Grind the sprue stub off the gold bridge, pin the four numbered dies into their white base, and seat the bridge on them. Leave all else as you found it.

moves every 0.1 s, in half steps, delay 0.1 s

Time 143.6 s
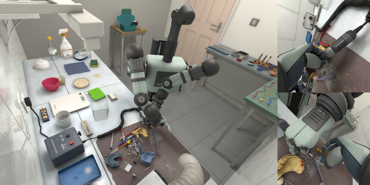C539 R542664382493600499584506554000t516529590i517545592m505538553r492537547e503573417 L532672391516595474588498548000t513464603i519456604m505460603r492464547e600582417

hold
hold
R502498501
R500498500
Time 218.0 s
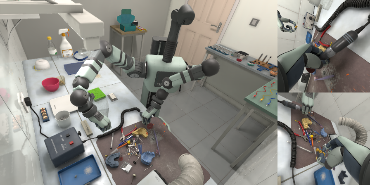C539 R470650362500600501594500466000t514529590i516545592m506537553r492536548e462578433 L532672392516595474588498548000t513464604i519455604m505460603r492464547e601582417

R407492565498532499500
R410494567498532499500t501506497 Li499506497
R410494567498532499500i501495497
R411494570498536499500e493492534
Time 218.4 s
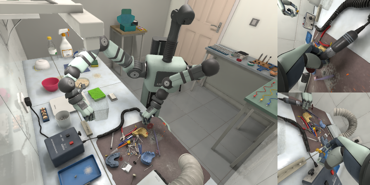C539 R453649373502600500585499448000t515528590i516544592m506537553r492536547e456576447 L532672392516595474588498548000t513464604i519455604m505460603r492464547e601582417

R416496573498540499500e508486513
R421494576498544499500e514484505
R426496580498546499500e510488507
R431498579497548501500e509488508
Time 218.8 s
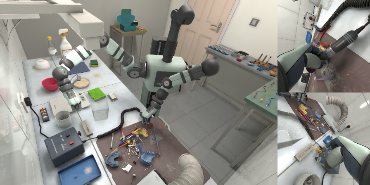C539 R433648389503600498565496424000t515528590i516544592m506537553r492536547e456573453 L532672392516595474588498548000t513464604i520456604m505460603r492464547e601582417

R439500577497550501500e510488507
R443500575496552499500e510490507
R446500575496552499500e507494505
R447500573496550499500e503496499
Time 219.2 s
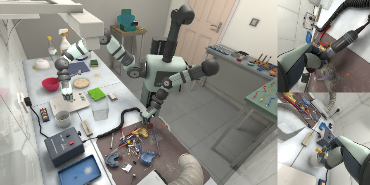C539 R421648403502600495538495408000t515528590i516544592m506537553r492536547e459570455 L532672392516595474588498548000t513464604i520456604m505460603r492464547e601582417

R448502571497550501500e500502493
R450510570497550501500e495508487
R453520565497546501500e487516484
R462542552498538499500e476526481
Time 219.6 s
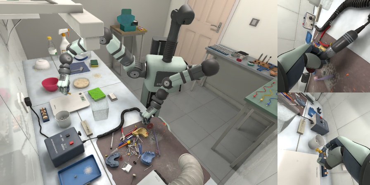C539 R408649419500600491498491400000t515528590i516544592m506537553r492536547e460570454 L532672392516595474588498548000t513464604i520456604m505460603r492464547e601582417

R471562536498530499500e471538475
R481572521497522501500e469540478
R486570513499516502500e470538487
R493558507499510502500e474536485
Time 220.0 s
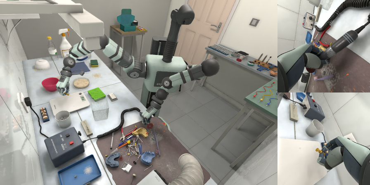C539 R401661427498599490475490404000t515528590i516544592m506537553r492536547e454576450 L532672392516595474588498548000t513464604i520456604m505460603r492464547e601582417

R497544505500506500500e479534481 Li499505498
R498522503500504500500e489522485
R501506503
hold
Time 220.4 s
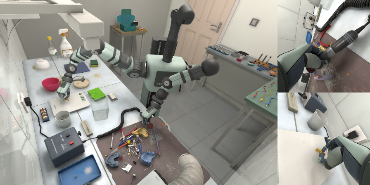C539 R399671428497599490469490405000t515528590i516544592m506537553r492536547e450582447 L532672392516595474588498548000t513464604i520456604m505460603r492464547e601582417

hold
R502498501
hold
hold
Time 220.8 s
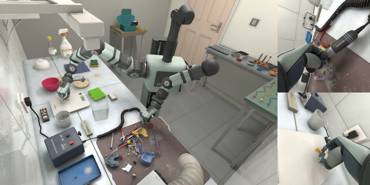C539 R400671428497599490469490405000t515528590i516544592m506537553r492536547e450583447 L532672392516595474588498548000t513464604i520456604m505460603r492464547e601582417

hold
hold
hold
hold
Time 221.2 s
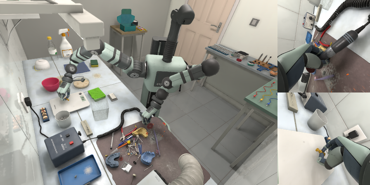C539 R399671428497599490469490405000t515528590i516544592m506537553r492536547e450583447 L532672392516595474588498548000t513464604i520456604m505460603r492464547e601582417

hold
hold
hold
Lt499491497
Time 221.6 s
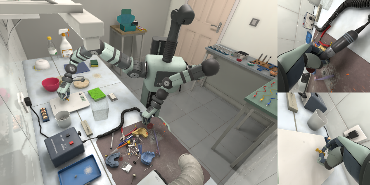C539 R399671428497599490469490405000t515528590i516544592m506537553r492536547e450583447 L532672392516595474588498548000t513464604i520456604m505460603r492464547e601582417

hold
hold
hold
hold
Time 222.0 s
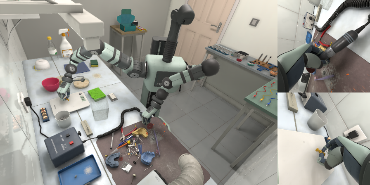C539 R399671428497599490469490405000t515528590i516544592m506537553r492536547e450583447 L532672392516595474588498548000t513464604i520456604m505460603r492464547e601582417

hold
hold
hold
hold
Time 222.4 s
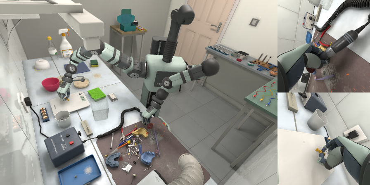C539 R399671428497599490469490405000t515528590i516544592m506537553r492536547e450583447 L532672392516595474588498548000t513464604i520456604m505460603r492464547e601582417

hold
hold
hold
hold
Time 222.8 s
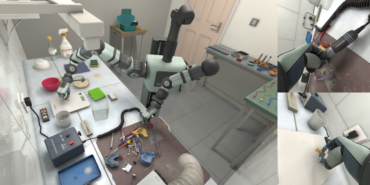C539 R399671428497599490469490405000t515528590i516544592m506537553r492536547e450583447 L532672392516595474588498548000t513464604i520456604m505460603r492464547e601582417

hold
hold
hold
hold
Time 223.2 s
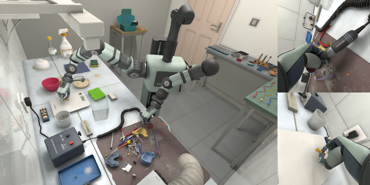C539 R399671428497599490469490405000t515528590i516544592m506537553r492536547e450583447 L532672392516595474588498548000t513464604i520456604m505460603r492464547e601582417

hold
hold
hold
hold
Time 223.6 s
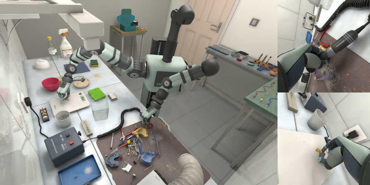C539 R399671428497599490469490405000t515528590i516544592m506537553r492536547e450583447 L532672392516595474588498548000t513464604i520456604m505460603r492464547e601582417

hold
R501504503498500496500
R501508503496500492500
R501512503495500489500
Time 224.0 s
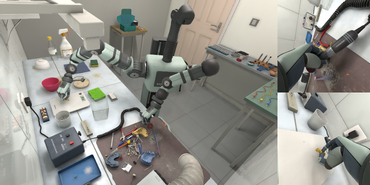C539 R399671428498599490469490405000t515528590i516544592m506537553r492536547e450583447 L532672392516595474588498548000t513464604i520456604m505460603r492464547e601582417

R501514503496500488500
R501516503495500487500
R501514503495500487500 Lt500491496
R501514503495500489500
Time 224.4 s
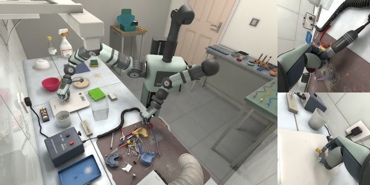C539 R400674428507599487468490406000t515528590i516544592m506537553r492536547e446587451 L532672392516595474588498548000t513464604i520456604m505460603r492464547e601582417

R502514501497500491500
R502514501
R502510501
hold
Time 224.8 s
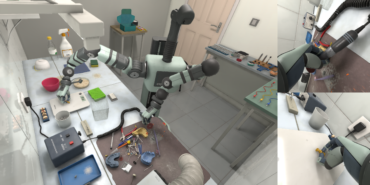C539 R400678428514598484468489406000t515528590i516544592m506537553r492536547e443591453 L532672392516595474588498548000t513463603i520456604m505460603r492464547e601582417

R501500503
hold
hold
hold
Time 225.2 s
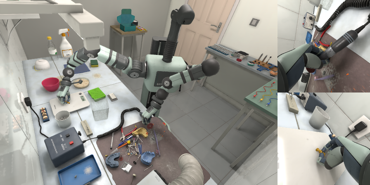C539 R400678428513598484468489406000t515529590i516544592m506537553r492536547e443591454 L532672392516595474588498548000t513463603i520456604m505460603r492464547e601582417

R502498501498500499500t501505498i501496498
Rt500502499i500498499
Rt500499500i500501500
hold
